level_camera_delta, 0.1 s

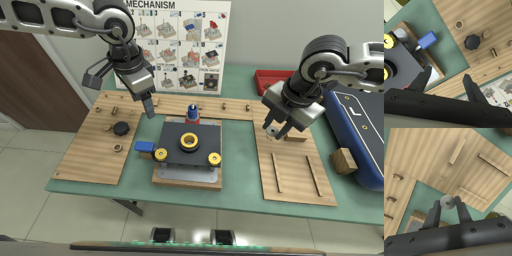R 219 375 257, 0 100 0, 59 0 -81, 32. L -133 338 313, 0 100 0, -62 0 78, 70. Base. Head 2 55. Camera 467, 0 82 57, 100 0 0

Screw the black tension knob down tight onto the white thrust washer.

R440475515500500500490 L478515501500451500500 E501500
